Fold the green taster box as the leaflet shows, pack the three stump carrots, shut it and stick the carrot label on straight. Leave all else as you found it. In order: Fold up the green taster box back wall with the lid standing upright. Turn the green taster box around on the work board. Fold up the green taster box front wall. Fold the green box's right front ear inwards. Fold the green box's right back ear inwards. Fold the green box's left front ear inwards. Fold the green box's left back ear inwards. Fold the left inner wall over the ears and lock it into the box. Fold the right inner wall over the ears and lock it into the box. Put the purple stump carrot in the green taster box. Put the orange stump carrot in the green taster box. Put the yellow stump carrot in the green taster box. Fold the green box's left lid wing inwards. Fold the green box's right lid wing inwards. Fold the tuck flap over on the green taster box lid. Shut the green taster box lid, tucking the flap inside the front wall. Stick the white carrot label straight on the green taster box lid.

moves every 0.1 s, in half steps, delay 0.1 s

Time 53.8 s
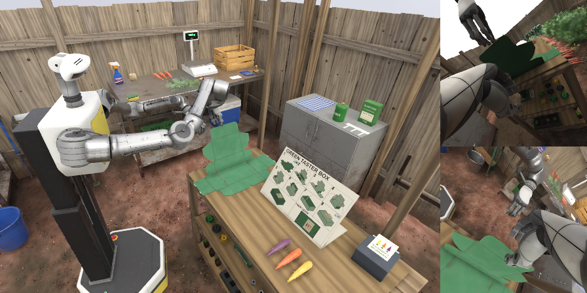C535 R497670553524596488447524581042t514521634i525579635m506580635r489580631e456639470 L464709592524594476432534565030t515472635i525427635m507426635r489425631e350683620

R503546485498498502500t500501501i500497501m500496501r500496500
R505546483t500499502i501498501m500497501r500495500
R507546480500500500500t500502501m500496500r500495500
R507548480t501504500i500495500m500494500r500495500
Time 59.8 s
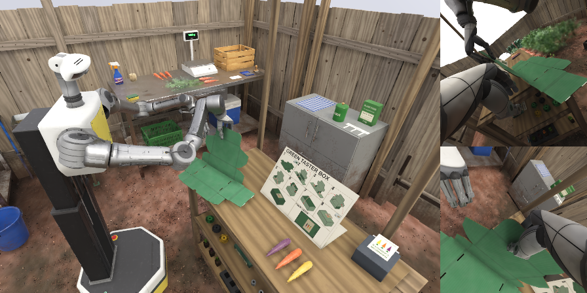C535 R505685539492597475563524573000t517544634i524557636m507556634r488554631e458655456 L472706577515595472455532583030t515472634i525427635m507426635r489425631e369681617

R530498454500536500500t503538479e509490484 L533492416506532501500t500500501i500501500r500501500
R532498453500536500500t503538479r501492496e512482477 L533500406509524502500t500497500i500502500m500503500r500503500
R533498449500538500500t503538479e516476475 L530506401513514504500t501491498i500506499m500503499r500506500
R529500448498538500500t503538479e510484478 L528512397515506503500t500499500i500501500m500501500r500501500
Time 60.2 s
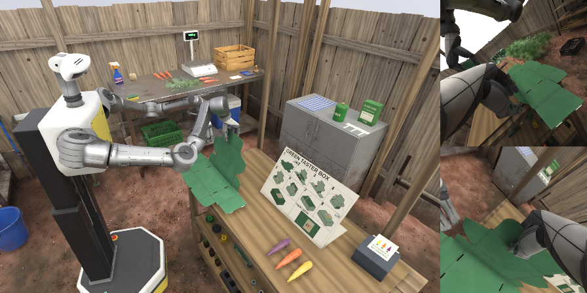C535 R512684530486597478581524554000t517544634i524556636m507556634r488554631e460654451 L478705560508596473474528592027t515471634i525428635m507427635r489427631e387680611

R527500448498536500500t503538479 L527512395515502503500t500498500i500502500m500502500r500502500
R520506456500530498500t503538479 L527514395515502503500t500500501i500503501m500503501r500504500
R514512467500522498500t503538479 L526514401514502501500t500497500m500504500
R508510480500512500500t503538479m499494497 L516508434510502500500t500498500i500502500m500502500
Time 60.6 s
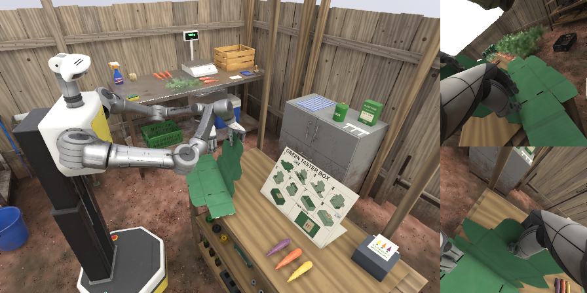C535 R518685520481597482592524531000t517544634i524556636m507556634r489554631e462653446 L485709539503599484477517596020t516467634i525432635m507430635r489431631e400680601

Rt503538479 L503500475t501488497i499506498m500504499
Rt503538479 Lt500501500i500501500m500501500
Rt503538479 Lt499500500i500501500
Rt502538479 L498498498t500493498i500505499m500503499
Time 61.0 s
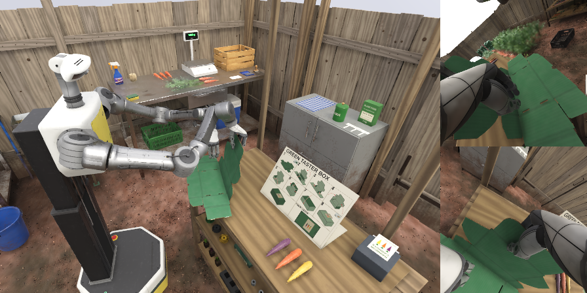C535 R519687518479596484593524526000t517544634i524557636m506556634r489554631e462654445 L487710531503599488478512597008t517460633i524437635m507434635r488434631e405681596

Rt502538479 Lt499502501i500499500m500499500
R499500494t502538479 Lt500494499i500503499m500502500
Rt502538479r500491495 L501500496t499506502i500496501m500499501
Rt502538479
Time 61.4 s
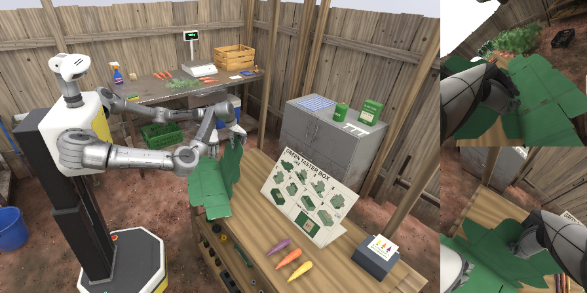C535 R519687518479596484593524526000t517544634i524557636m506556634r489554631e462654445 L487710531503599488478512597009t517461633i524438635m507435635r488434631e405681596

Rt502538479
Rt502538479
Rt502538479
Rt502538479 L502504487
Rt502538479m500495497 L512518465500504500500
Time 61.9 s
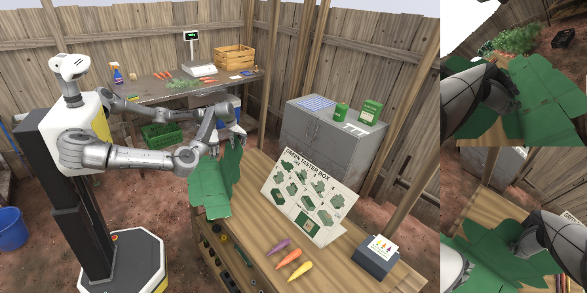C535 R519687518480596484593524526000t517544634i524556636m506556634r489554631e462654445 L487710531503599488478512597013t516464634i524435635m507435635r488434631e405681596

R500498498t502538479 L521528447500506500500
Rt501537479 L525532440502508500500
Rt501537479 L521538451502506500500
Rt501537479 L509548474
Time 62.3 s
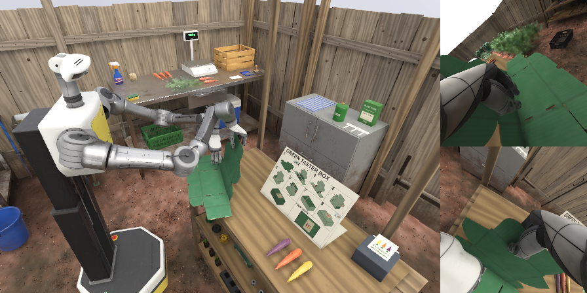C535 R520687518479596484593524526000t517544634i524556636m506556634r489554631e462654445 L491716522502599488481512597013t516464634i524435635m507435635r488434631e410682588

Rt500522491i497485494m500497499r500495498 L499554492
Rt500502500i500499500m500499500r500499500 L496554501
Rt500499500i500501500m500501500r500501500 L496548501
L498536498
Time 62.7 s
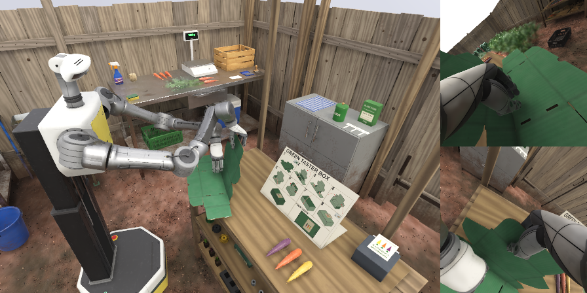C535 R519687518480596484593524526000t517543634i524557636m506557635r488554632e462654445 L493727519502599488483512598013t516464634i524435635m507435635r488434631e410686584

Rt500500499i500501499m500501499r500501499 L498524498
Rm500501500r500501499 L498520498
Rt500497499i500505499m500504500r500504500 L498524498
Rt499492500i500511500m500509501r500510500
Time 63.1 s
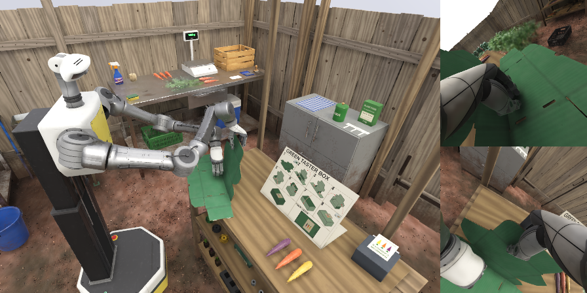C535 R519687518480597484593524526002t517540634i524559636m506558634r488556631e462654445 L493732519502599488482512598011t516463634i524435635m507435635r488434631e410687582

Rt498489500i500513499m500512500r500513500
Rt498488501i500512500m500513501r500513500 Lt499504501
R507492480t498489501i500510500m500512501r500511500
R516474446502502498500t498489500i501510500m500512500r500512500 Lt499505502
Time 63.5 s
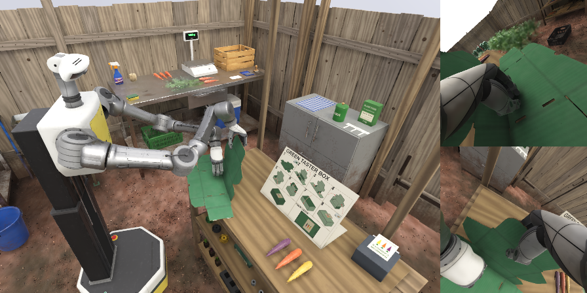C535 R519687518480596483593524526024t515530634i524571635m506570635r488569631e462653445 L493732519502599489482511598010t517461633i524435635m507435635r488434631e410687582

R525466414506504497500t498489500i501510500m500512500r500513500
R525476396509504496500t498489500i500510500m500512500r500513500 Lt499506503
R522492390509504496500t499493500i500507500m500507500e500518400
R521496392509506496500 Lt499506502
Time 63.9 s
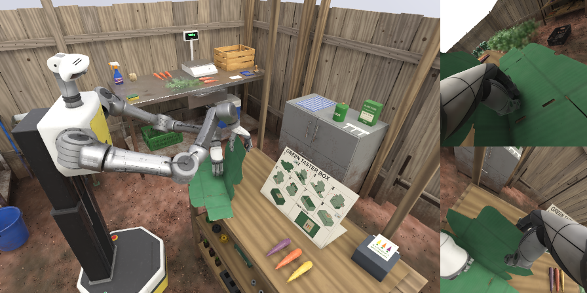C535 R523682503482598487595521525051t513517634i525584635m506585635r488584631e463655431 L493732519502599489482511598011t517462634i524435635m507435635r488434631e410687582

R517496395509506494500 Lt499506502
R511500394511504492500
R487508407510502486500 Lt499506502
R446522431510500478500 Lt499507501
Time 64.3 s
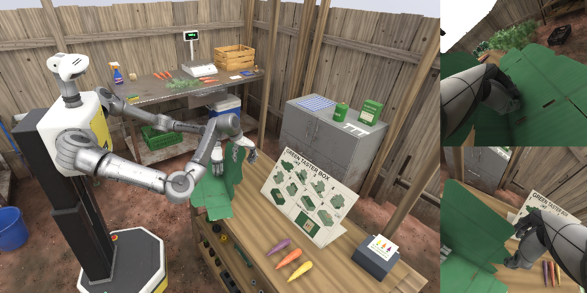C535 R526681481487599495596514523058t513514634i525587635m506588635r488588631e460660410 L493732519502599489482511598011t516462634i524435635m507435635r488434631e410687582

R414532455509498472500
R400538468509498470500 Lt499507501
R398542476507498470500e428566428
R400548486505500473500 Lt499507502
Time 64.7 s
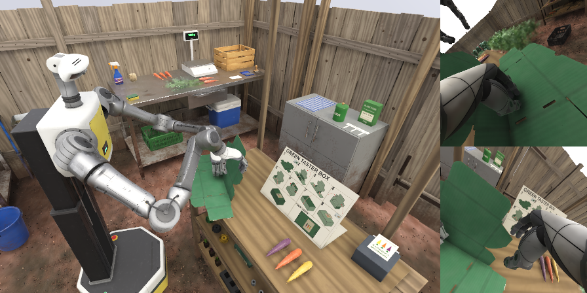C535 R512687470507600503597492524058t513514634i525587635m506588635r488588631e448674390 L493732519502599490482511598012t516464634i524435635m507435635r488434631e410687582

R404556496505502475500
R407560503506504479500
R408564509504506479500
R408566509504506479500e420566495
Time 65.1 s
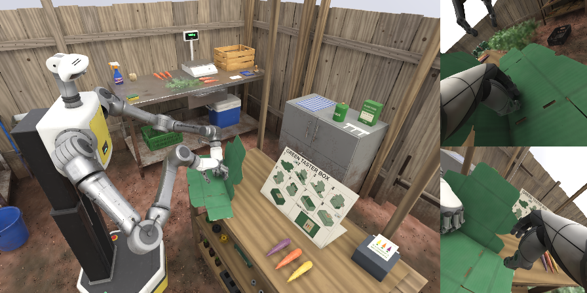C535 R492697468527596507594472522058t513514634i525588635m506588635r488588631e431689380 L493732519502599490482511598013t516464634i524435635m507435635r488434631e410687582

R408566509504506479500e416562495
R410566511504506479500e410558498
R414568518506506477500e407556503
R420572529507504472500e410550509
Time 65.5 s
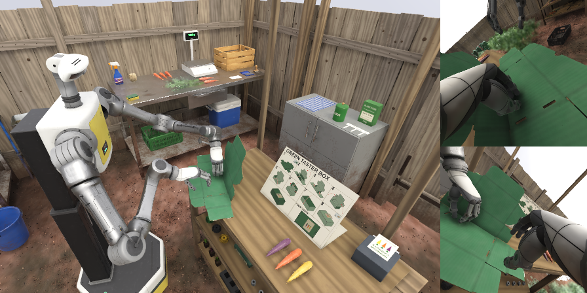C535 R474710469543590508589457517058t513514634i525588635m506588635r488588631e413703379 L493732519502599490482511598012t516464634i524435635m507435635r488434631e410687582

R426576538506500468500e417546513
R428578542504500469500e428540519 Lt499508502
R442564537505498473500
R468534522
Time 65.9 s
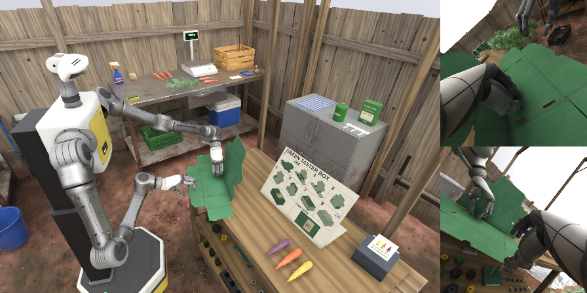C535 R458724476562578510577437513058t513514634i525588635m506588635r488588631e395712382 L493732519502599490482511598012t516464634i524435635m507435635r488434631e411687582

R491512508
hold
hold
hold
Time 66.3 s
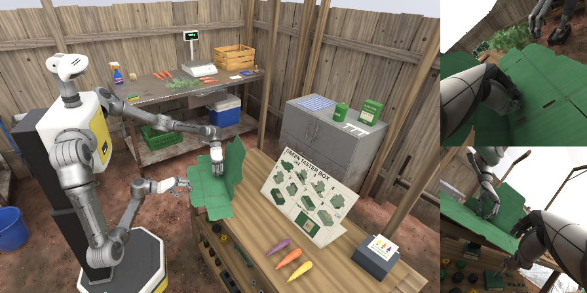C535 R454729479567574512573432512058t513514634i525588635m506588635r488588631e392714383 L493732519502599489482511598012t516464634i524435635m507435635r488434631e411687582

hold
R502500502 Lt498509502
R505500503
hold
hold
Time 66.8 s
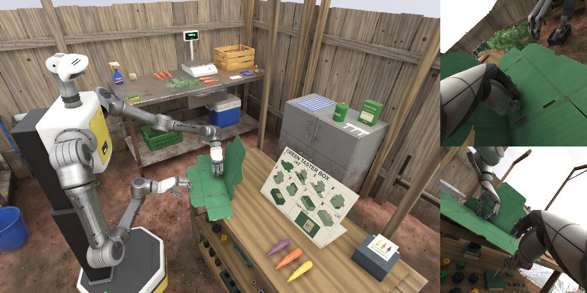C535 R455729479566574512573433512058t513514634i525588635m506588635r488588631e392714383 L493732519502599489482511598012t516464634i524435635m507435635r488434631e411687582

R500500500
R500502500
R510516510500500498500
R523532524500498498500
R536528528500498498500
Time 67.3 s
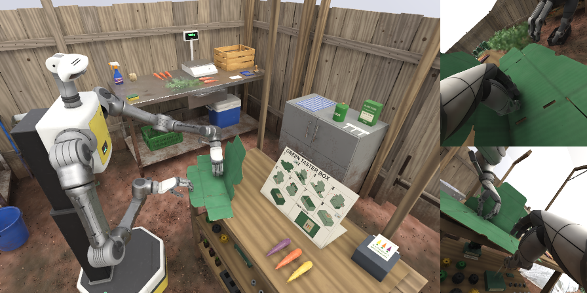C535 R456731481567573512572432513058t513514634i525588635m506588635r488588631e392714384 L493732519502599490482511598013t516464634i524435635m507435635r488434631e411687582

R544514520e532498520
R545500514
R543486512
R529468515499500504500 Lt498510503
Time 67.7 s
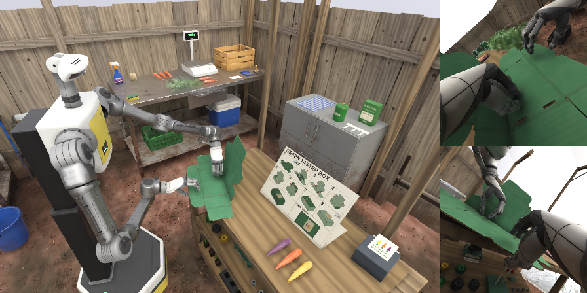C535 R465733485567573512572432513058t513514634i525588635m506588635r488588631e398714389 L493732519502599489482511598013t516464634i524435635m507435635r488434631e411687582

R516452519499500506500e524498520
R513444524500500508500t501503500e529498527
R520446529498500509500t501505500
R529452533498500511500t501507500 Lt498509501
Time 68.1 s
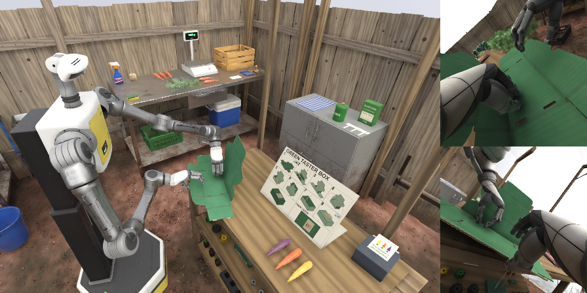C535 R469724489564576512575435514063t512509634i525588635m506588635r488588631e403714393 L493732518502599490482511598013t516464635i524435635m507435635r488434631e411687582

R539458533499500514500t501508500
R548468530497500517500t502510500
R557478524495500519500t502512500e552482539
R563490519496500521500e553478531
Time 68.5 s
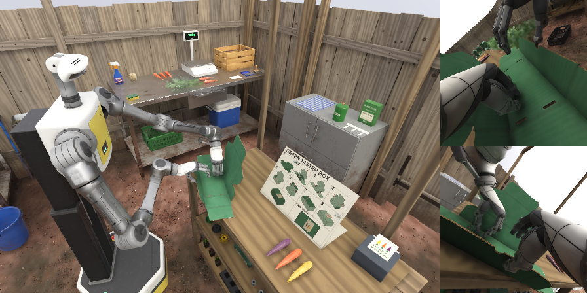C535 R477717495555583510581444516063t512508634i525588635m506588635r488588631e411713402 L493732519502599490482511598013t516464635i524435635m507435635r488434631e411687582

R564502515498500521500t502513499e548480528
R561516513497502519500t502513499e539484523
R557524512497502515500t502513499e530484521
R540526507500500508500e516490511 Lt498509501
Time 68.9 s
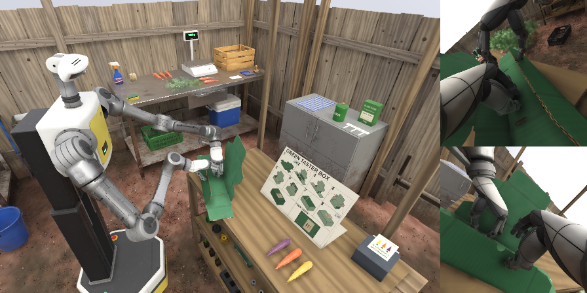C535 R489719498542590508589457517058t513514634i525588635m506588635r488588631e421709407 L493732519502599490482511598013t516464635i524435635m507435635r488434631e411687582

R516526501501500504500
R506528499
R506534501
R508540500
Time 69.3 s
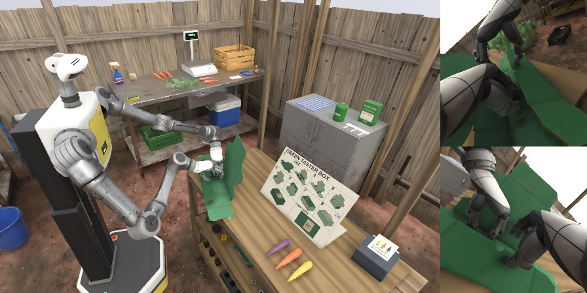C535 R491722498538592508590461517054t513518633i525588635m506588635r488588631e422708409 L493732519503599489482511598013t516465634i524435635m507435635r488434631e411687581

R508546500t501504501
R509540502t500501502
R513540502t499498503
R515538503t499495503 Lt499507502
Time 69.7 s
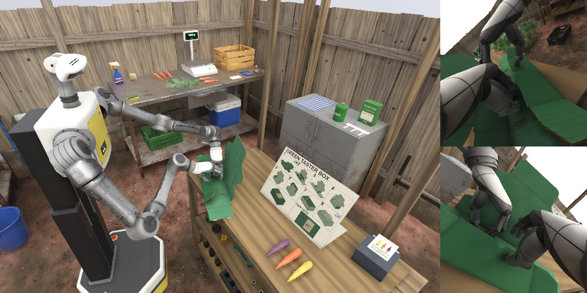C535 R490723498538592508591462518048t514523632i525588635m506588635r488588631e422708409 L493732518503599490483511598014t516466634i524435635m507435635r488434631e411687581

Rt499493503
Rt498491503 Lt499506502
Rt498489502
Rt498488502 Lt499506502
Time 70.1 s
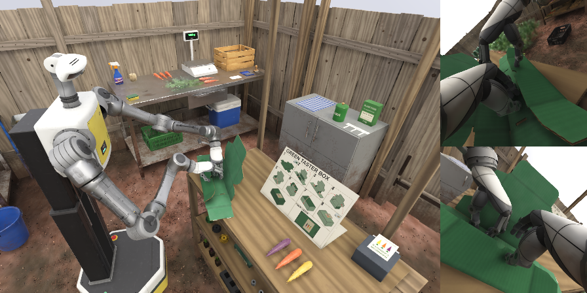C535 R491723498537592508591462518049t514523633i525588635m506588635r488588631e422708409 L493732518503599489483511598014t516465634i524435635m507435635r488434631e411687581

Rt498486502 Lt499506502
Rt497485502 Lt499506502
Rt497484501
Rt497482501 Lt499506501
Rt497481501
Rt497480500
Rt496479500
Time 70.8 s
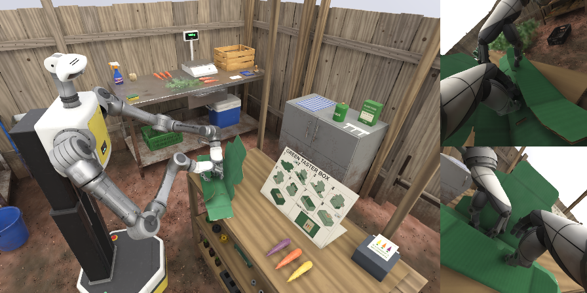C535 R491723498537592508591462518052t514520634i525588635m506588635r488588631e422708409 L493732519503599490483511598013t516464634i524435635m507435635r488434631e411687581

Rt497480500
Rt497483500 Lt499506502
hold
Rt499497500
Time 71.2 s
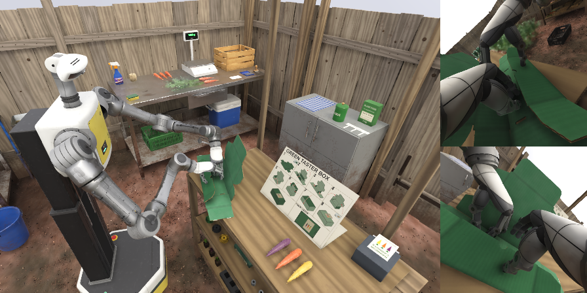C535 R491724499536593508591463517071t510501634i525588635m506588635r488588631e422709410 L493732519503599489483511598012t516463634i524435635m507435635r488434631e411687582

Rt500503500
Rt501506501
Rt501509501 Lt499508501
Rt502512501
Rt502514501
Rt503516501
Rt503518501
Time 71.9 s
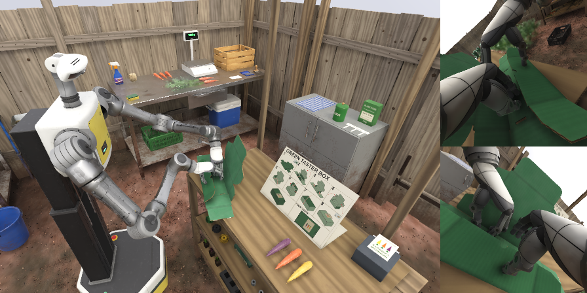C535 R491725499536593507591463517070t511501634i525588635m506588635r488588631e422709410 L493732519503599489483511598012t516464634i524435635m507435635r488434631e411687581

Rt503520500
Rt504522500 Lt499507502
Rt504524500
Rt504526499
Rt505528499
Rt505529498
Rt505531498
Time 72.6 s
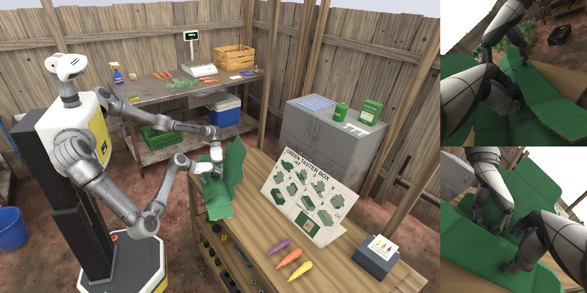C535 R490725498535593507592464518067t511504634i525588635m506588635r488588631e422709410 L493732519503599489483511598013t516464634i524435635m507435635r488434631e411687581

Rt506532497
Rt506534497
Rt506535496 Lt499506502
Rt506536496
Rt506537496
hold
hold
Rt506537495
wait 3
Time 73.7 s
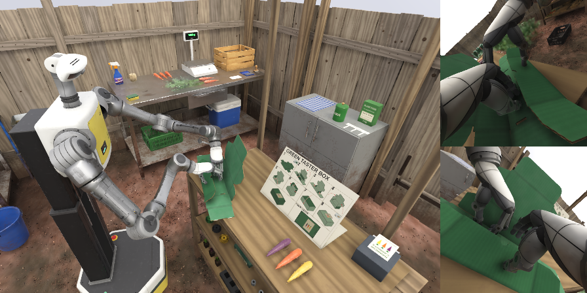C535 R490725498535593507592464518064t512507634i525588635m506588635r488588631e421709409 L493732519503599489483511598013t516464635i524435635m507435635r488434631e411687581

hold
Rt507537494
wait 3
Lt499505501
R520520498
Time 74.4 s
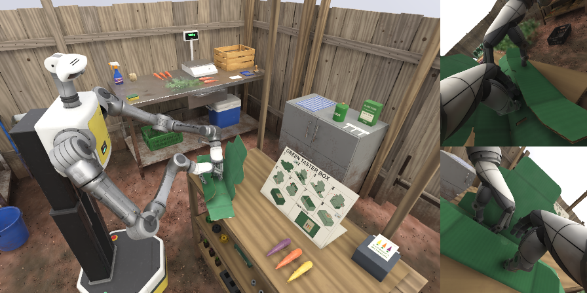C535 R490725498535593507592464518063t512509634i525588635m506588635r488588631e421709409 L493732519503599489483511598013t516464635i524435635m507435635r488434631e411687581

R516498499502502487500
R507470497e505496493
R487458486503502483500
R464462472504502479500t502509498
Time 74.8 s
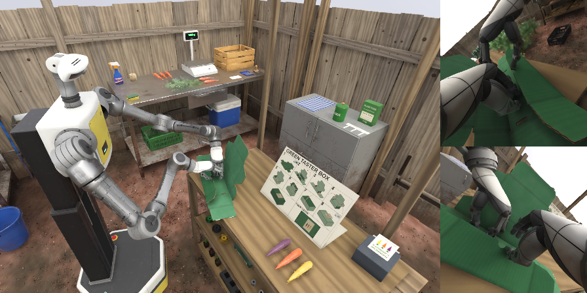C535 R490721498539592507590461517033t517538630i525588635m506588635r488588631e422708409 L493732519503599489483511598012t516463634i524435635m507435635r488434631e411687582

R455476454504500479500t499497501
R460490438503500481500t498488504
R465498431503500483500t496477505e457500423
R465502431505500485500t496475504e455496421
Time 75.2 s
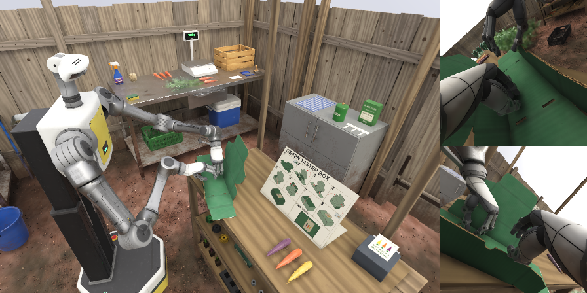C535 R483716488551586509584448516035t517537631i525588635m506588635r488588631e415710399 L493732519503599489482511598012t516464634i524435635m507435635r488434631e411687582

R474510436513504493500t496476502e452496430
R485518444521506504500t497482500
R497522452529508513500t498487500
R504524457532508518500
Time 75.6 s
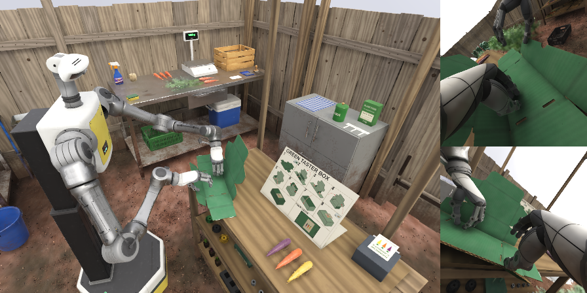C535 R478718476553583518584445507061t512511634i525588635m506588635r488588631e406710385 L493732519503599489482511598013t516464634i524435635m507435635r488434631e410687582

R507522460532508518500t499496500
R507522460532508518500t500498500
R505522460532510518500t500500501e467494467
R505524462530510519500t500501500e468492469
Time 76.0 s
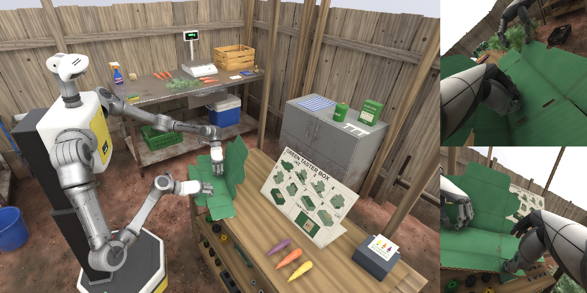C535 R479722468542583535590458490063t512508634i525588635m506588635r488588631e397709377 L493732519503599489482511598013t516464634i524435635m507435635r488434631e410687582

R505524462530508519500t500502500e466492472
R505522462532508516500t500502500e465494474
R503516473521506512500e476496482
Rt500501500e491500496 Lt499505502
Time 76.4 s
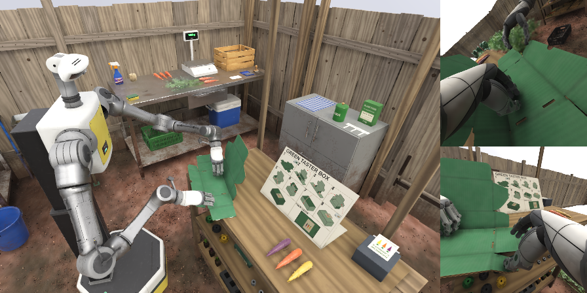C535 R480727461534579551594474477059t512512634i525588635m506588635r488588631e390707370 L493732519503599490482511598013t516464634i524435635m507435635r488434631e411687582

hold
hold
hold
hold
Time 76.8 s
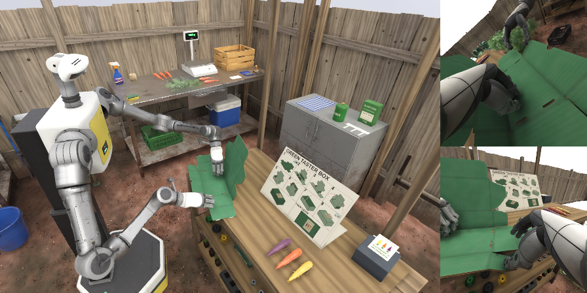C535 R480727460533579552594476476058t513514634i525588635m506588635r488588631e388707369 L493732519503599490482511598013t516464635i524435635m507435635r488434631e411687582

hold
R500502502
Rt500500501
R500502502502500500500t500500501
Rt500499500
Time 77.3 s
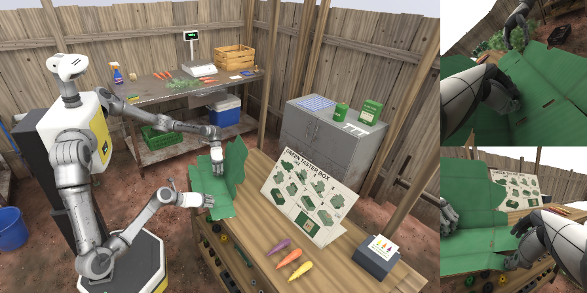C535 R480727460533579552594476476057t513514634i525588635m506588635r488588631e388707370 L493732519503599490482511598013t516464635i524435635m507435635r488434631e411687582

hold
Rt500499499
hold
R502492498
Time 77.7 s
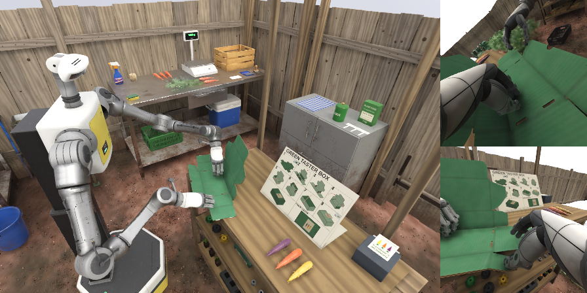C535 R480727461534578552594476476057t513515634i525588635m506588635r488588631e388707370 L493732519503599490482511598013t516464635i524435635m507435635r488434631e411687582

R504472487 Lt499506501
R502452477t500498500e517474472
R489438474e516468465
R476436482495498497500t500499500e510470468
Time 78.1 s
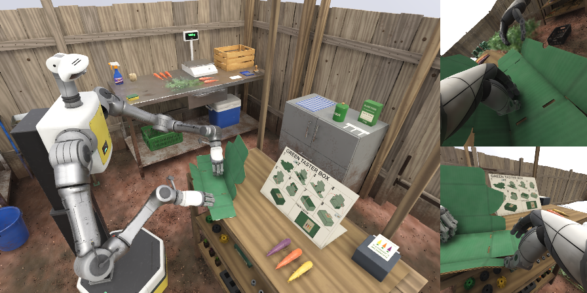C535 R480720457534578552594476476058t513514634i525588635m506588635r488588631e389705367 L493732519502599490482511598013t516464634i524435635m507435635r488434631e411687582

R467450498486492492500
R466470514477486488500t500501500 Lt499505501
R470490526473484487500
R475500531471482485500
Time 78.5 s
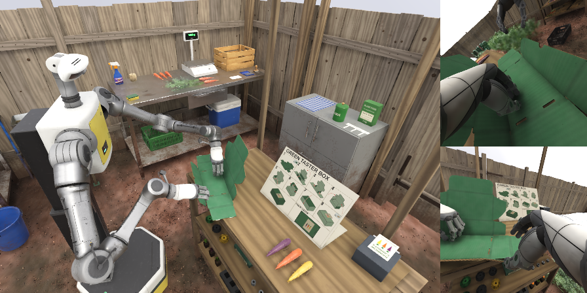C535 R473711457536582545593467486058t513514634i525588635m506588635r488588631e392700362 L493732519503599490482511598013t516464634i524435635m507435635r488434631e411686582

R478504533471482485500
R475506531471482485500e530498511
R475506531471482485500e530496511
R477504531471482485500
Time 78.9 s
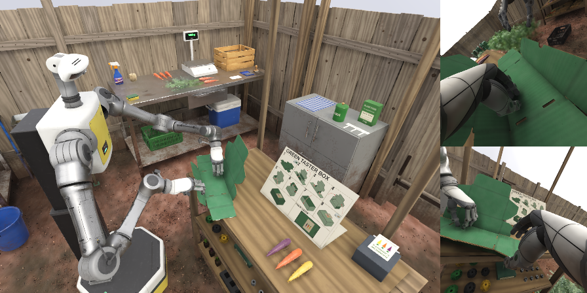C535 R468712463540586532589456506057t513514634i525588635m506588635r488588631e396700364 L493732519503599490482511598013t516464634i524435635m507435635r488434631e411687582

R478504533471482485500 Lt499505502
R474514535475486484500
R469532542484496479500
R464548549493506475500e464554556
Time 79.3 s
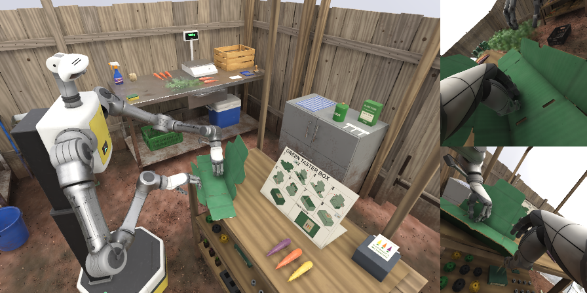C535 R464715470549585519582448524057t513514634i525588635m506588635r488588631e401702368 L493732519502599490482511598013t516464634i524435635m507435635r488434631e411686582

R463558552501514471500e449560566 Lt499505501
R470552544505516475500e452550560
R482530524506510487500e470526534
R495510507
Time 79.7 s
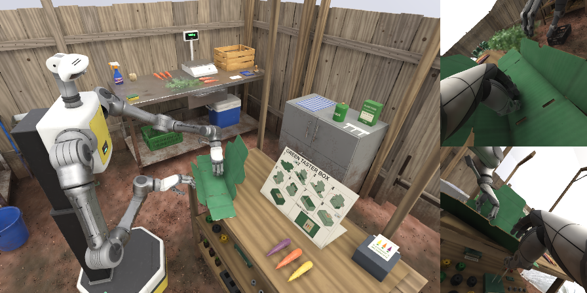C535 R457725479565574514573433517057t513514634i525588635m506588635r488588631e391713381 L493732519503599490482511598012t516463634i524435635m507435635r488434631e411687582

hold
hold
Lt499505502
hold
R500498498
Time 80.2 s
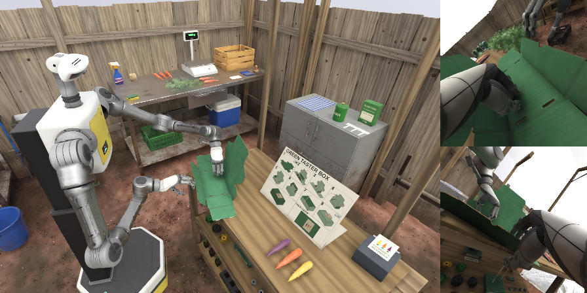C535 R457725479565574514573433516057t513514634i525588635m506588635r488588631e390714382 L493732519503599490482511598012t516463634i524435635m507435635r488434631e411687582

hold
hold
hold
R514492512
R529484523500498502500 Lt499506502
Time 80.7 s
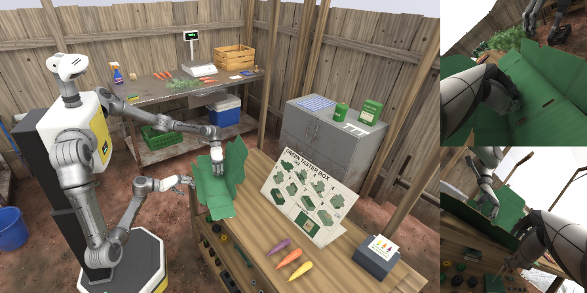C535 R457725479565574514573433516057t513514634i525588635m506588635r488588631e390714382 L493732519503599490482511598012t516463634i524435635m507435635r488434631e411687582

R538484530
R540490529498500502500
R542496527499500504500e538500531
R544500526499500504500e540498529
